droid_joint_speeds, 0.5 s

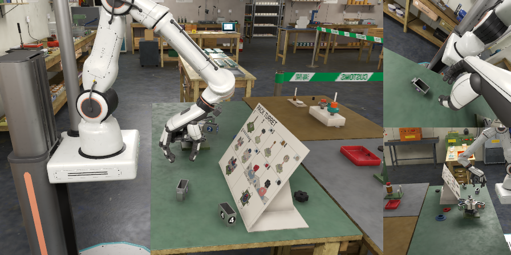R joints 11 11 124 -31 98 148, 348 -80 975, 2 0 -100, -99 16 -2, 49, tips 21 32 177, 34 101 178, 9 102 178, -14 57 94, -30 55 84. Torso joints 569. Base. Camera 268 -1055 1489, 11 92 -38, 99 -11 1

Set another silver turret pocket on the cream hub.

[0.35, 0.23, -0.12, 0.01, -0.11, 0.00, 0.64, 0.000, 0.000, 0.000, 0.000, 0.000, 0.000, 0.000, 0.000, 0.000, 0.000, 0.000, 0.000, 0.000, 0.000, 0.000, 0.000, 0.000, 0.000, 0.000]
